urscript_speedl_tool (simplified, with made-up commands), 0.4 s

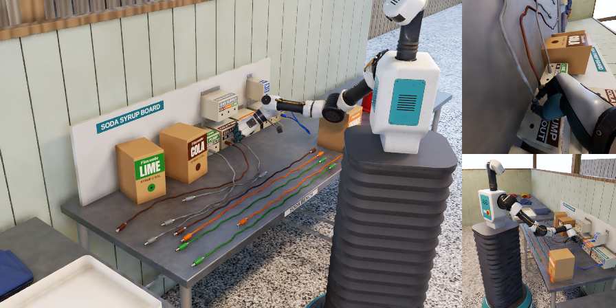R 36 992 2159, -53 75 39, -59 0 -81, 2, tips 17 34 124, 16 58 126, 7 45 62, -10 43 56, -22 42 51. Base. Camera 1053, 0 44 90, 100 -1 0

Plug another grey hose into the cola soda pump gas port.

speedl(in_tool([0.015, 0.001, 0.001, 0.00, 0.00, 0.00]), a=5)
rq_move(255)
set_thumb([0.000, 0.000, 0.000])
set_index([0.000, 0.000, 0.000])
set_middle([0.000, 0.000, 0.000])
set_ring([0.000, 0.000, 0.000])
set_little([0.000, 0.000, 0.000])
set_base([0.000, 0.000, 0.000])
